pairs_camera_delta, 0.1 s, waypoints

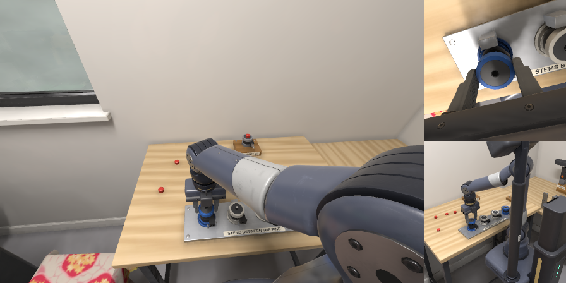R -19 209 551, 0 79 62, 100 -6 7, 49. Base. Camera 584, 0 -79 -62

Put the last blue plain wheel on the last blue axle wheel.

position x=+0 y=+11 z=+7 rotation rx=-0.2 ry=+0.3 rz=+0.4 grip=-10 | base forward=+1 left=+0 turn_left=+0.0
